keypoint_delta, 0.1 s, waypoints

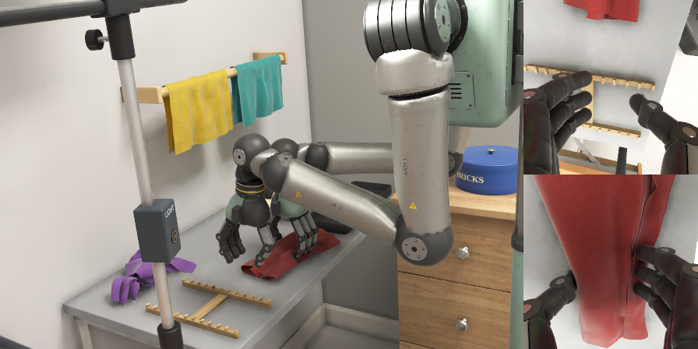R 16 606 1291, -1 100 -1, 77 0 -64, 54, tips 0 -39 145, 23 34 147, 0 33 147, -23 32 147. L -82 531 1103, -15 98 9, 83 17 -53, 39, tips 0 29 145, 23 -28 146, 0 -28 146, -23 -28 147. Base. Camera 1393, -3 31 95, 100 9 0

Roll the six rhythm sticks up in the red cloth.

R499503500484499514517500488t500489501i500514501m500515500r500516500 L499500500498499503505501498t500500500i500500500m500500500r500500500 B499500500
